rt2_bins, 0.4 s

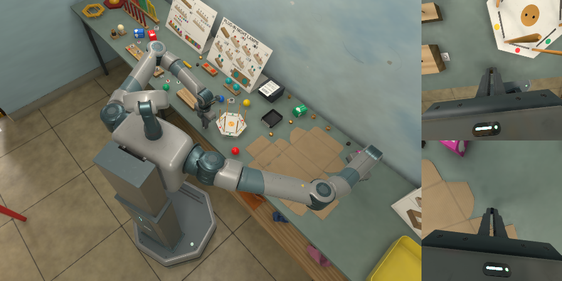R 501 -797 59, 0 0 -100, -74 -68 0, 8. L 447 5 20, 0 0 -100, -29 -96 0, 8. Base. Camera -340 -473 1364, 45 25 -85, 50 -87 1

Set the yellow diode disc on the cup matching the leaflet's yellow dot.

0 128 128 128 128 128 128 255 128 128 155 128 128 128 255 128 128 128
